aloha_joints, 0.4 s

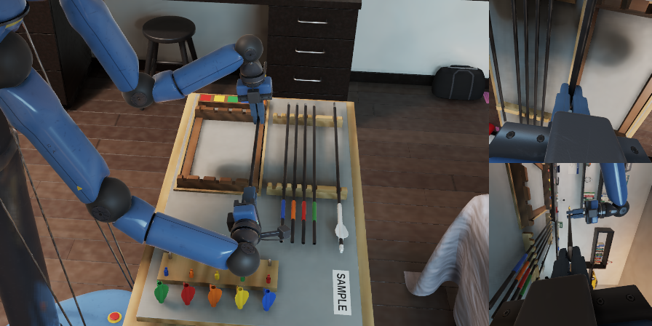R joints 6 23 51 88 -96 152, 547 -40 176, -1 100 0, -21 0 98, 8. L joints 11 17 100 2 -109 -101, 545 302 174, 14 0 -99, -99 0 -14, 8. Torso joints 793. Base. Camera 626 -1285 1229, -6 79 -61, 100 9 1
[0.198, 0.298, 1.751, 0.029, -1.906, -1.757, 0.08, 0.101, 0.402, 0.896, 1.540, -1.678, 2.655, 0.09, 0.793, 0.000, 0.000, 0.000]

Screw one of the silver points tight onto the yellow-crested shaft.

[0.198, 0.296, 1.753, 0.030, -1.903, -1.757, 0.00, 0.101, 0.400, 0.896, 1.542, -1.677, 2.935, 0.22, 0.794, 0.000, 0.000, 0.000]
